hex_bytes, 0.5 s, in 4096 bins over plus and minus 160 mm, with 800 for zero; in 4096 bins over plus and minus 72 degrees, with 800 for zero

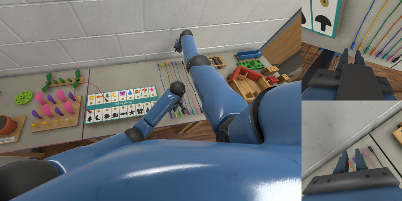R 228 637 793, 2 86 51, 96 13 -26, 23. L 142 687 283, 4 99 -9, 94 -1 33, 23. Base. Camera 769, 0 89 46, 100 -1 0

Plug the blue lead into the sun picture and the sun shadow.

800800800800800800C13800804801800800800C137FF7E97FD
